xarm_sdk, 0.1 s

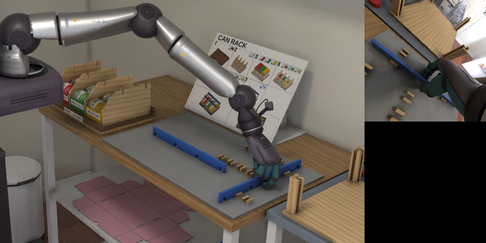R 526 -515 847, -2 14 -99, 12 -98 -14, 20, tips 15 29 124, 24 64 125, 6 64 125, -10 40 66, -21 39 60. Base. Camera -618 -1530 1662, 59 71 -39, 78 -63 4
arm.set_servo_cartesian([525.7, -515.4, 847.3, -171.8, 0.0, 7.1])
arm.set_gripper_position(177)
arm.move_thumb(15.2, 29.0, 124.4)
arm.move_index(23.5, 64.0, 125.0)
arm.move_middle(6.1, 64.1, 124.8)
arm.move_ring(-9.8, 40.3, 66.2)
arm.move_little(-21.2, 39.3, 59.6)
base.move(0.0, 0.0, 0.0)

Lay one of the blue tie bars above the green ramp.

arm.set_servo_cartesian([525.7, -515.4, 847.5, -171.8, 0.0, 7.1])
arm.set_gripper_position(60)
arm.move_thumb(15.2, 38.0, 124.4)
arm.move_index(21.5, 59.0, 125.0)
arm.move_middle(4.1, 57.1, 122.8)
arm.move_ring(-9.9, 40.4, 66.6)
arm.move_little(-21.0, 39.3, 60.3)
base.move(-0.1, 0.1, 0.0)
